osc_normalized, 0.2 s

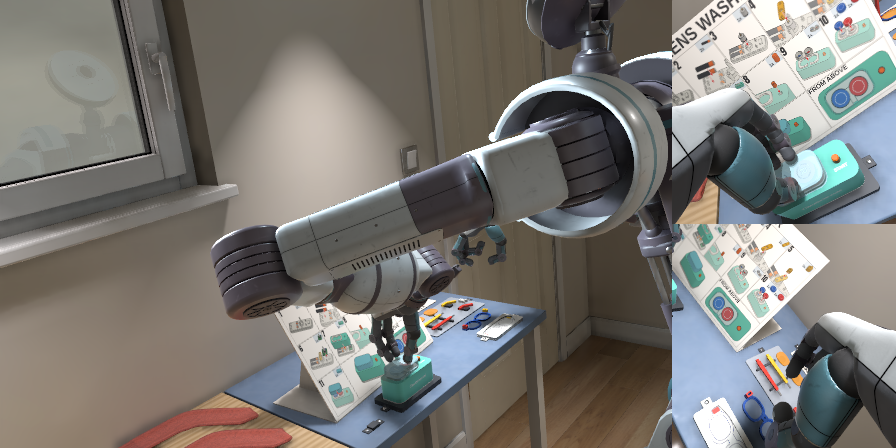R 504 -281 180, 0 0 -100, 86 50 0, 21, tips 24 29 133, 25 86 135, 9 54 92. L 483 113 105, 1 -1 -100, -100 -2 -1, 20, tips 22 -38 152, 33 -78 154, 9 -78 154. Base. Camera -361 1078 740, 69 -68 -24, -72 -68 -14

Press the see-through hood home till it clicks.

[0.000, 0.000, 0.000, 0.000, 0.000, 0.000, 0.66, 0.000, 0.000, 0.000, 0.000, 0.000, 0.000, 0.000, 0.000, 0.000, 0.000, 0.000, -0.015, 0.000, 0.000, 0.000, 0.68, -0.002, 0.006, 0.003, 0.000, 0.000, 0.000, 0.000, -0.008, 0.003, 0.000, 0.000, 0.000]
